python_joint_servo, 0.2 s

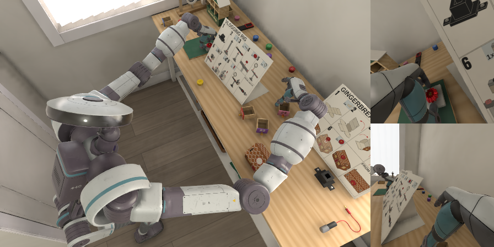R joints 105 28 -48 61 98 -61 -16, 984 -95 919, -6 53 -85, 76 57 30, 79, tips 21 -9 153, 21 125 154, 9 54 93. L joints 92 34 -14 54 42 -73 -10, 981 532 780, -1 -5 -100, -100 2 1, 31, tips 24 -23 135, 24 -94 137, 9 -54 93. Torso joints 280. Base. Camera 236 -542 1915, 21 48 -85, 85 -53 -9
right.servo_j([1.840, 0.497, -0.844, 1.064, 1.719, -1.059, -0.280])
right.gripper.move(0.079)
right.move_thumb(0.021, -0.009, 0.153)
right.move_index(0.021, 0.125, 0.154)
right.move_middle(0.009, 0.054, 0.093)
left.servo_j([1.607, 0.601, -0.252, 0.939, 0.742, -1.270, -0.181])
left.gripper.move(0.031)
left.move_thumb(0.024, -0.023, 0.135)
left.move_index(0.024, -0.094, 0.137)
left.move_middle(0.009, -0.054, 0.093)
torso.move(0.280)
base.move(0.000, 0.000, 0.000)

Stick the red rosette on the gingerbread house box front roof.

right.servo_j([1.841, 0.497, -0.844, 1.063, 1.719, -1.059, -0.280])
right.move_thumb(0.022, -0.010, 0.153)
right.move_index(0.021, 0.125, 0.155)
right.move_middle(0.009, 0.054, 0.094)
left.servo_j([1.604, 0.601, -0.251, 0.946, 0.742, -1.270, -0.178])
left.gripper.move(0.025)
left.move_thumb(0.025, -0.027, 0.134)
left.move_index(0.025, -0.091, 0.136)
